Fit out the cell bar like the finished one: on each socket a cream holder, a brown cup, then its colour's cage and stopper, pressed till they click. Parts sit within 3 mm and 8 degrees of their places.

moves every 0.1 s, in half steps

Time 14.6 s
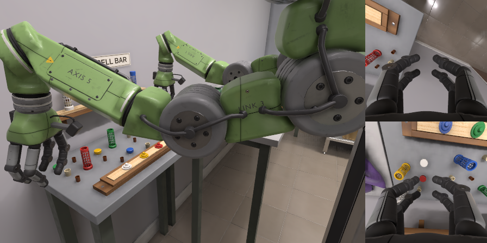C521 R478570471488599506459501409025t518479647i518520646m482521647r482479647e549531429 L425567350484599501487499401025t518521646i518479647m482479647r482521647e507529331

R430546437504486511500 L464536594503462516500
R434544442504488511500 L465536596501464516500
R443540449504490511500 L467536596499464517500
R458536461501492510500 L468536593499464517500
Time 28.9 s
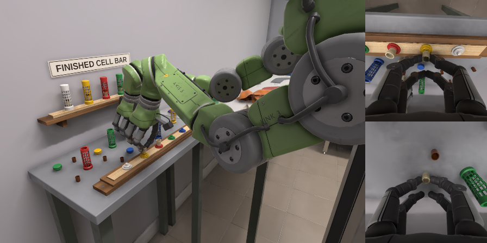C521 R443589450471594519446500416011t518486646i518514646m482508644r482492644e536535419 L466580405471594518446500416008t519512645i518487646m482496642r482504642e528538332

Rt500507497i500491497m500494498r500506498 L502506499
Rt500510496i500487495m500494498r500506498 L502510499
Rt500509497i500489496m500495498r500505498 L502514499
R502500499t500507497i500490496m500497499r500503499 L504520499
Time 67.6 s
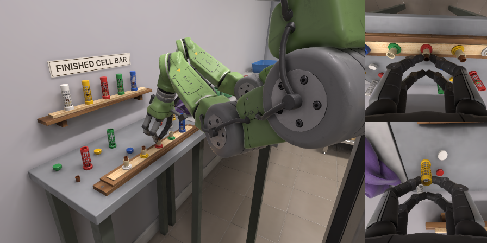C521 R485570484471594519446500416015t518486645i518517646m482505641r482496641e560541428 L477579421472594519445500417010t519514646i518488646m482492644r482507645e526537340

R488470445t500536476 L502494499t500504500i500496500m500496500r500504500
R486474439 L499472498t500502500m500497500r500503500
R485476437 L496452493t500502500i500496500m500494501r500507501
R487478435 L471450476500512500500t500501500m500494501r500507501
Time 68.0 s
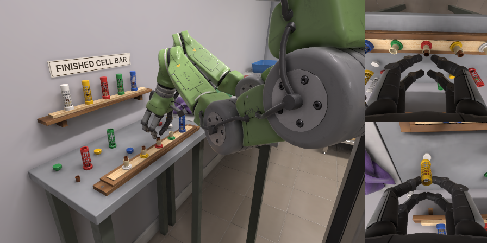C521 R483565472471594519446500416015t518486645i518517646m482505641r482496641e559541424 L476574420472594519444500417016t519517646i518484646m482488645r482511645e526535341

R485480431 L446464457500526500500i500498501m500494502r500507502
R481480418 L428478444500536500500t500501500
R477478400 L423488441501538502500m500497501
R474478391e492490465 L423496441501538502500
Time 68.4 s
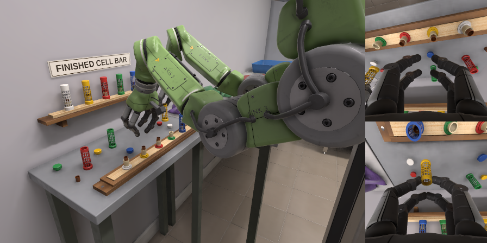C521 R479561456471594519446500416015t518486645i518517646m482505641r482496641e559540418 L463569411477594525427500431020t519518646i518482647m482483646r482518647e523535338

R474480391e492486465 L426498443498538501500r500501500e471508495
R476486390 L426500443498538501500
R476488392 L426504443498538501500
R476490390 L426506443501538502500
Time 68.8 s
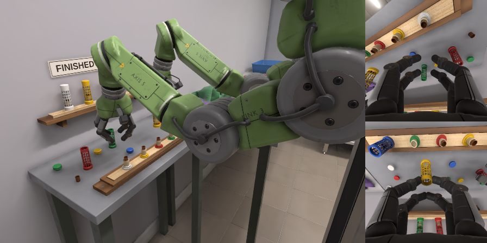C521 R473558433471594519446501416015t518486645i518517646m482505641r482496641e557538411 L448569399485594530411501454020t519518646i518482647m482482646r482518647e516536337

R476494390 L427508440501538502500
R475500394 L427512440499538503500
R478506404 L430518443498538501500
R484514427 L437534450498534501500
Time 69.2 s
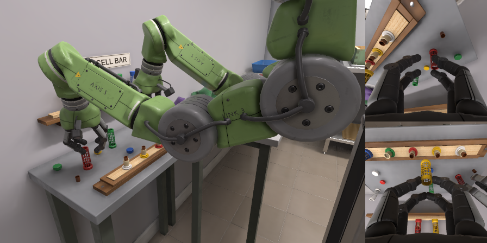C521 R468558412471594519445501416015t518486645i518517646m482505641r482496641e552537404 L433572388494594534402501480020t519518646i518482647m482482646r482518647e505534337

R492520452 L448546458499526503500
R499516477 L473552475499516503500
L493546492
L504528501
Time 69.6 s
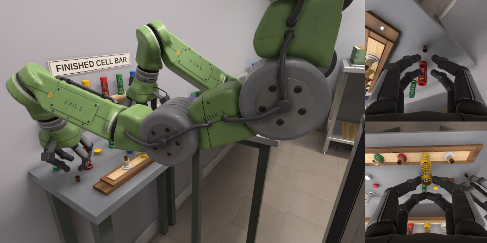C521 R466561405471594519446500416015t518486645i518517646m482505641r482496641e552538401 L425582382498594534400501493020t519518646i518482647m482482646r482518647e499536336

L505510503
hold
hold
L502498499
hold
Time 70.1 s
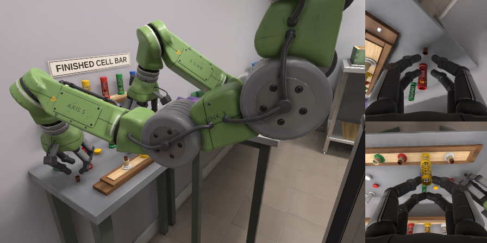C521 R466561405471594519446500416015t518486645i518517646m482505641r482496641e552538402 L425584382497594534400500492020t519518646i518482647m482482646r482518647e499537336

R503498503
L505496503
R505498503
hold
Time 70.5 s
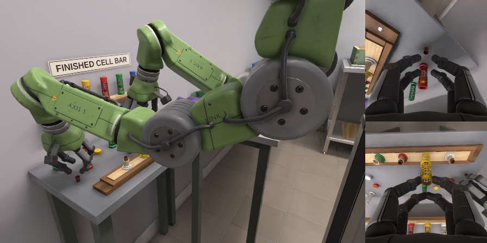C521 R466561406471594519446500416015t518486645i518517646m482505641r482496641e552538402 L426584382497594534400500492020t519518646i518482647m482482646r482518647e500537336

hold
hold
R503508501497500503500 L503512501
R504516501495498504500t500536477i500449459 L504524501
R504522501 L504528501
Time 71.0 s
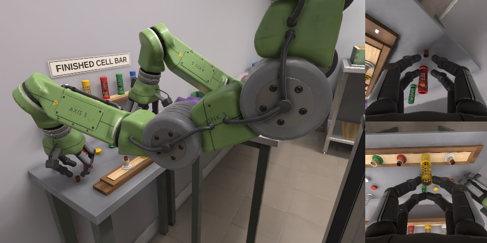C521 R467563406470594516446498416015t518486645i518517646m482505641r482496641e553540402 L426587382497594534400500492020t519518646i518482647m482482646r482518647e500538336

R504520499 L503518501t500498500i500503500m500502500r500497500
R502522499 L503510501t500496500i500505500m500505500r500495500
R502522499t500528484i500457472m500470478r500531478 Li500505500r500495500
R503520501t500510496i500483494m500488494r500512494 Lt500496500i500505500m500505500r500495500
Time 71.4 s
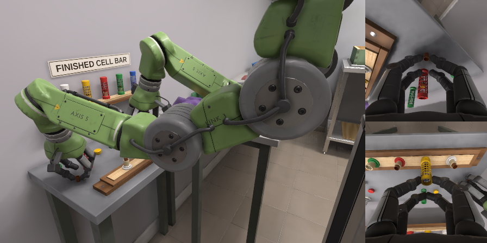C521 R466568405470594516446497416015t518486645i518517646m482505641r482496642e555542402 L426589382497594534400500492012t519514646i518486647m482486646r482514647e500538336

R503518501t500499500i500500501m500500501r500500501 Lt500500501i500502499m500501499r500498499
R504512499t500499500i500501500m500501500r500499500 Lt500492497i500513495m500512495r500487495
Rt500499499i500502499m500501499r500499499 Lt500483492i500525487m500524488r500476487
R502500499502500499500t500499499i500502499m500501499r500499499 Lt500477488i500531482m500530483r500470483
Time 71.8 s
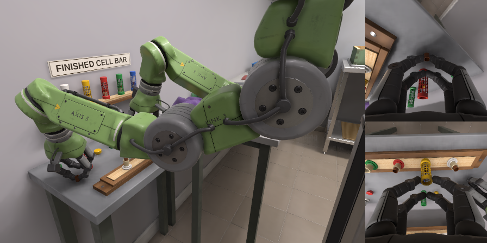C521 R467570405470594516446497416020t518483645i518520646m482507642r482493642e555543402 L426589382497594534400500492005t519512646i518490645m482494643r482505643e500538335

R502500499504502499500t500497500i500503500m500503500r500497500 Lt500480490i500528484m500523487r500477487
R501498497t500497500i500503500 Lt500481491i500526486m500520489r500479489
R501494497501500497500i500502500m500505501r500495501 Lt500483492i500525487m500519490r500481490
R502484499501500497500t500498501m500509503r500491503 Lt500484492i500523488m500517491r500483491
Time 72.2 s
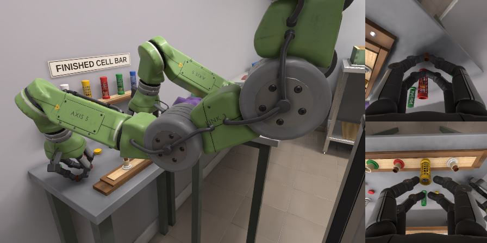C521 R466569405471594518446500416026t518480645i518522646m482511643r482489643e555542402 L426589382497594534400500492005t519512646i518490645m482494643r482505643e500538335

R503474501t500500502i500499501m500505504r500495504 Lt500485493i500522489m500516492r500484491
R503476501t500502501i500497500r500498503 Lt500486494i500520490m500515493r500485493
R504484501t500504501i500496501 Lt500487494m500514493r500486493
Rt500505500i500495500m500497501r500504501 Li500519491r500487493
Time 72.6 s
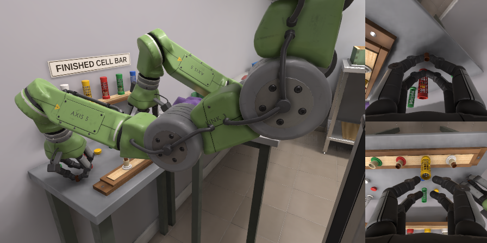C521 R467565405472594519446500416021t518482647i518520647m482515646r482485646e553540402 L426589382497594534400500492005t519512646i518490645m482494644r482505644e500538335

R502498499t500505500i500496500m500496500r500504500 Li500518492m500513494r500488494
Rt500505500i500495500m500495500r500505500 Lt500488494i500517492m500512494
Rt500505500i500495500m500495500r500506500 Lt500488495m500511495r500489494
Rt500505500i500495500m500495500r500505500 Lt500489495i500516492r500489495
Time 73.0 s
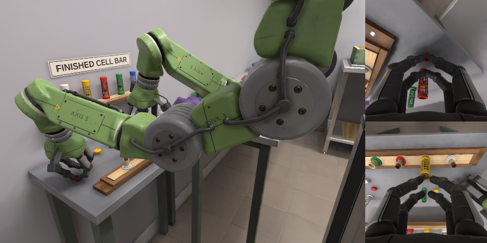C521 R466565405472594519446500416010t518488647i518514647m482510647r482491647e553540402 L426589382497594534400500492006t519512646i518490646m482494644r482505644e500538335

Rt500505500i500495500m500495500r500505500
Rt500505500i500495500m500495500r500504500 Li500516493r500490495
R504500501t500505500i500495500m500496500 L502496499m500510495
R504506501i500495500 L502486499
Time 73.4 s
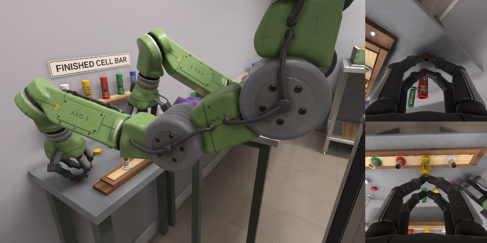C521 R466565405472594519446500416000t518494647i518509647m482507647r482493648e553540402 L426589382497594534400500492006t519512646i518490646m482494644r482505644e500538335

R504516501i500495500 L502476499
R504520501t500505498i500492497m500490496r500510496 L503470501
R504526501t500520488i500474484m500470481r500530481 L503470501t500490496i500515494m500510496
R505536503t500532477i500459466m500455462r500545462 L503466503
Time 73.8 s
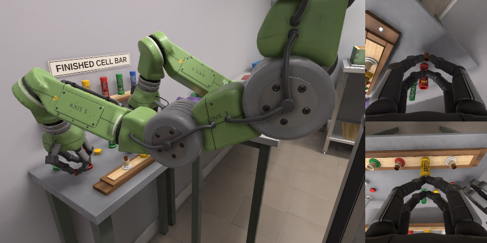C521 R466567404471594518446500416000t518496646i518505644m482505647r482495647e554541402 L426583382497594534400500492006t519512646i518490646m482494644r482505644e500537336

R503540503t500537470i500454457m500450451r500550451 L504462505r500491496
R504542505i500455460m500451453r500549452 L504458507500498500500m500509496
R506538504t500536471i500456462m500452454r500548453 L504458507t500491496i500513494m500508496r500492496
R508512506t500525482i500468478m500463471r500537470 L508458510499496498500i500512495m500507497r500493497
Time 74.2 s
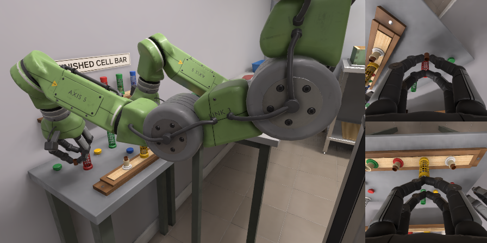C521 R466568404471594518446499416000t518496646i518503642m482504646r482496646e553542402 L427574383496594534400499491006t519512646i518490646m482494644r482505644e500534336

R509486508t500501495i500496497m500493492r500508492 L513462515499494498500t500492497i500511495m500506497r500494497
R508474523t500482501i500518504m500517500r500483500 L522468520500492500500
R507468540503500503500t501481502i500520504m500520501r500480501 L530472526500492500500t500493497
R511478566i500519504 L537474528502490499500m500505498r500495498
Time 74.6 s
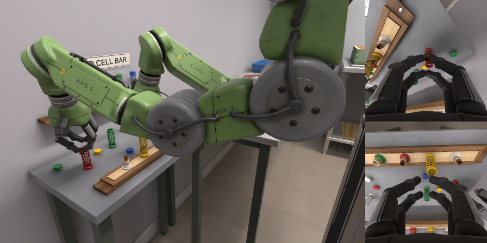C521 R467564410471594519446500416022t518480646i518518646m482518646r482482646e553540403 L431569387495594534401500485006t519513646i518490646m482494644r482506644e502532337

R515488588504500505500t500493501 L540478531502488499500i500510496
R513500603 L554482547500480500500
R513504607503500503500 L570486565500474500500m500506497r500494497
R513506607 L582492574500472500500
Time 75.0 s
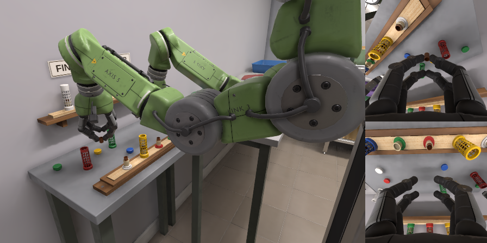C521 R469564431469593520446500416032t518476647i518524647m482524647r482476647e556542409 L443565398490594533404500470006t519513646i518490646m482494644r482506644e510532338

R514506605503500503500 L584500575500470500500
R512506606 L586506574502470499500
R512508606503500503500 L585508573502470499500t500492496i500511495
R512510604504502505500e501500521 L583512571501472497500e527510516
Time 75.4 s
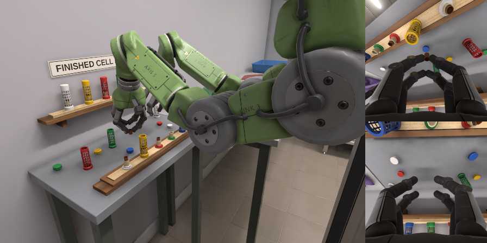C521 R472565453468592521446500416032t518476647i518524647m482524647r482476647e557542416 L460567413483594530413499451006t519513646i518490646m482494644r482506644e519534340

R513512603 L584514573502470499500t500491497i500512495m500507497r500493497
R513512603503500503500 L584518573502470499500t500490496i500514494m500509496r500491496
R513512603503500503500 L583522571500470500500t500488495i500516492m500511494r500489494
R513514603503500503500 L578522569500472500500t500489495i500515493m500510495r500490495
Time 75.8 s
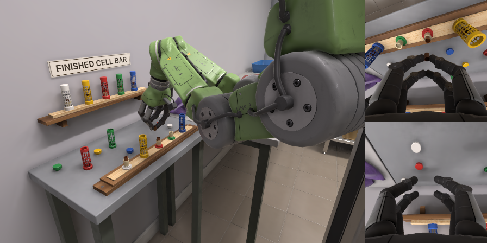C521 R474568475466591522446500416032t518476647i518524647m482525647r482476647e557542424 L476571428476594525426499433006t519512646i518490646m482494644r482505644e523535345

R511514602501500504500 L573522562502476499500t500490496i500514494m500509496r500491496
R512516597503500503500 L558522548502480499500
R510516587503500503500 L541520533502486499500
R508516567503500503500 L520512515i500513494m500508496r500492496
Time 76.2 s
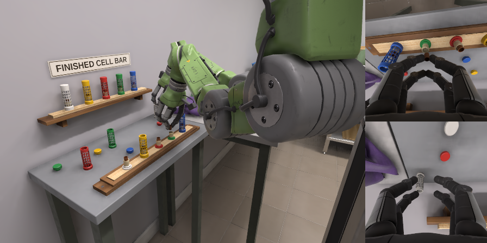C521 R476572494464590523446500416032t518476647i518524647m482525647r482475647e555540432 L487575437473594522435499424006t519512646i518490646m482494644r482505644e526534351

R507512546 L507504502t500491496
R505508521
hold
hold
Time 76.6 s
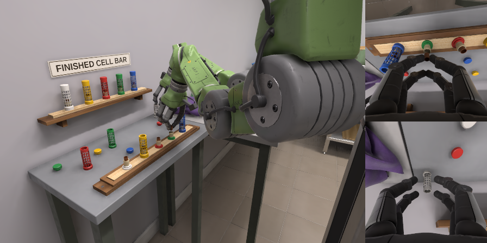C521 R477574499463590524446500416032t518476647i518524647m482525647r482475647e555540435 L487576437474594522435500424006t519512646i518490646m482494644r482505644e526534351

hold
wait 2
R499498496 L499500496
R498498494
hold
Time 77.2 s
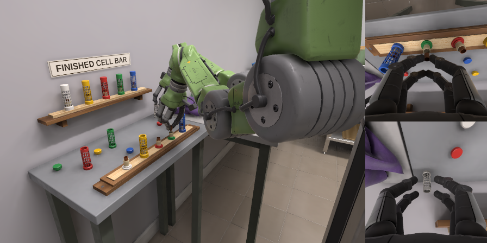C521 R476574499463590524446500416032t518476647i518524647m482525647r482475647e555540435 L487576437474594522435500424006t519512646i518490646m482494644r482505644e526534351

hold
hold
R491512503 L501502497
R482526508 L503504497
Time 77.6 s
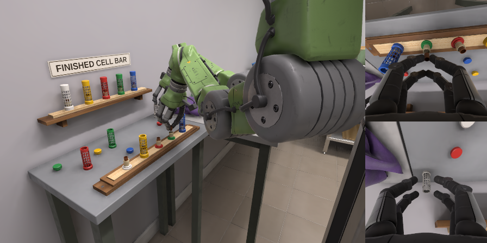C521 R476574499463590524446500416032t518476647i518524647m482525647r482475647e555540435 L487576437474594522435500424006t519512646i518490646m482494644r482505644e526534351

R480528509 L503506497
R484520508t500504500i500497500m500497500r500503500 L501508497
R492510503t500506500i500495500m500495500r500505500 L501508497
Rr500505500 L501506497
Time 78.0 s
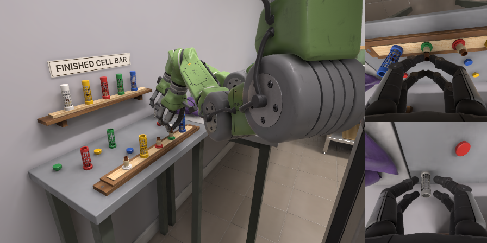C521 R472580501464590524446500416027t518479647i518522647m482523647r482477647e552539437 L487578437474594522435500424006t519512646i518490646m482494644r482505644e526535351

Rt500504500i500495500m500495500r500505500 L501504497
Rt500504499i500495499m500495499r500505499 L501506497
Rt500511496i500486495m500486495r500514495
R499498498t501500500i500499500m500498500r500502500 L501504497
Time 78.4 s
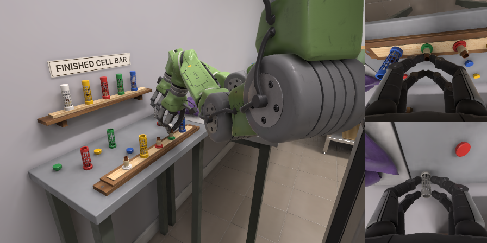C521 R472579501463590524446500416013t518485646i518515645m482518646r482482646e553539437 L487579437474594522435500424006t519512646i518490646m482494644r482505644e526535350

Rt500497501
L501500497
Rm500498500r500502500
Rm500497500r500503500
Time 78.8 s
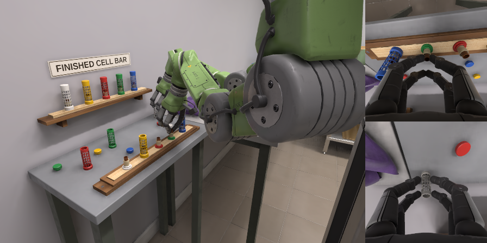C521 R472579501463590524446500416018t518483647i518517646m482519647r482481647e553539437 L487579437474594522435500424006t519513646i518490646m482494644r482505644e526535350

Rr500503499
Rm500497499
R501498496t500503500i500498500 Lt500493497i500510495m500506497r500494497
R501490489t500505500i500496500m500498499r500502499 Lt500498499i500503499m500502499r500498499
R501480483t500505500 Lt500501500i500499500m500499500r500501500
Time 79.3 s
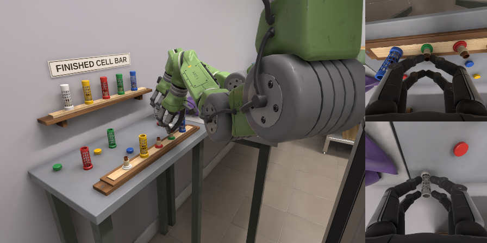C521 R472578500463590524446500416012t518486647i518515646m482519647r482481647e553539436 L487579437474594522435500424007t519513646i518490646m482493644r482506644e526535350

R499474479t500505500i500496501r500501500 Lt500501500i500499500m500499500r500501500
R499474477t500505500i500495501 L501498497500502500500t500502500i500498500m500498500r500502500
R497474467t500505500i500495500 Lt500502500i500498500m500498500r500502500
R497476453t500505500i500494500 L499494498t500502500i500498500m500498500r500502500
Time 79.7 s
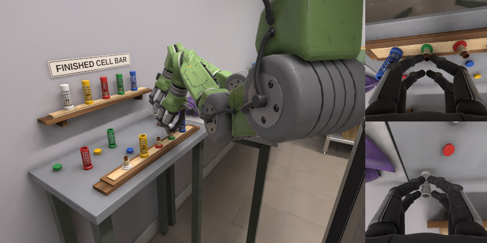C521 R472573494463590524446500416001t518492647i518509647m482519647r482481647e553539434 L487579437474594522434499425012t519516646i518487646m482491644r482508644e526535350

R497474446t500501499i500497499m500497499r500504499 L492478490t500507500i500491500m500490501r500511501
R497476446t500509495i500485492m500483493r500518493 L482458479t500509500i500489500m500487502r500514502
R497476446t500522486i500468478m500465481r500536480 L461450458502504499500t500507500m500487502r500513502
R496478444t500533476i500456461m500451464r500550463 L442452439500508500500r500509501
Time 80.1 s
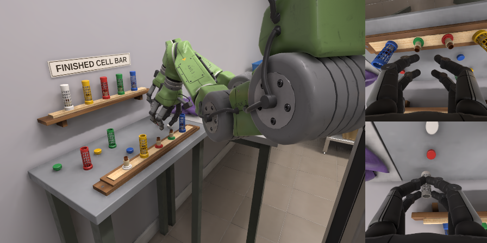C521 R471569483463590524446500416000t518495645i518505645m482517646r482484646e554540429 L482571431474594523433500426030t519524646i518478646m482479646r482521646e525534348

R496480444t500527480i500461469m500456470r500544470 L428458425500512500500
R497478442t500520486i500469478m500463479r500536480 L426464424498512501500
R495472423t500513491i500477486m500471486r500527487 L423470422498512501500i500499500m500499500
R495468403t500507496i500486492m500480492r500518493 L423472422498512501500
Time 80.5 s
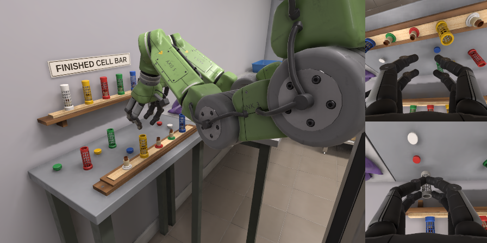C521 R470564470463590524446500416000t518495644i518505644m482517646r482485646e555541424 L466565416477594525426500433032t519524646i518476646m482476646r482524646e523533341

R493464391t500500499i500497498m500489497r500509497 L425474420500512500500
R492466389t500496501i500503501m500495499r500503500 L425476420500514500500
R492468389r500504499 L423480420498514501500
R492472389m500494498 L423482420498512501500e468496492
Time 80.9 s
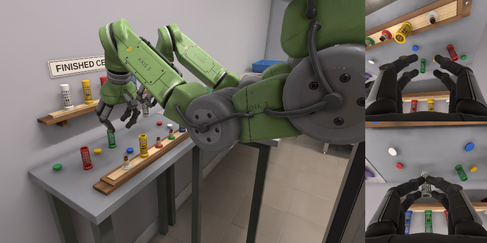C521 R468557447463590524446500416000t518491645i518507645m482518647r482483647e555541416 L450560400480594528420501440032t519524646i518476646m482476646r482524646e518532338

R492472389t500514493i500481489m500474488r500526488 L423484422498512501500e464498493
R492476387t500528482i500463471m500456471r500543471 L423486420499512503500
R492478387t500533474i500457459m500448458r500551459 L423490420499512503500
R493484386t500527480i500464469m500454467r500545468 L425492420500512500500
